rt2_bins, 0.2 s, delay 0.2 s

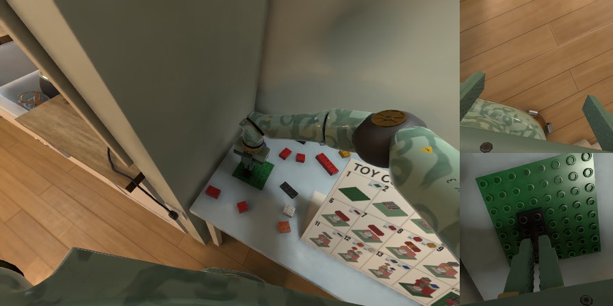R 506 0 787, 0 -1 -100, -37 -93 1, 8. L -59 315 512, -20 30 -93, 84 55 0, 110. Base. Camera 140 12 1360, 58 10 -81, 16 -99 0

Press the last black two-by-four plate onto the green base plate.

0 116 94 134 122 113 107 60 128 128 128 128 128 128 0 128 128 128
